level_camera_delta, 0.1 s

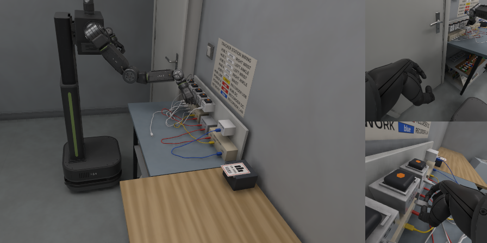R 141 726 1501, 41 90 11, 27 0 -96, 3, tips 15 27 91, 17 47 92, 6 38 52, -9 37 46, -18 35 42. L -454 662 2176, 3 85 -53, -100 0 -6, 11, tips 14 -23 90, 14 -56 91, 5 -36 62, -9 -34 56, -18 -33 50. Base. Camera 843, 5 49 87, 100 -10 0

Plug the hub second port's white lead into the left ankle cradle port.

R502497500498510505497t501512494i500489493m500500500r500500500l500500500 L500500500500500500499t500500500i500500500m500500500r500500500l501500500 B500500500
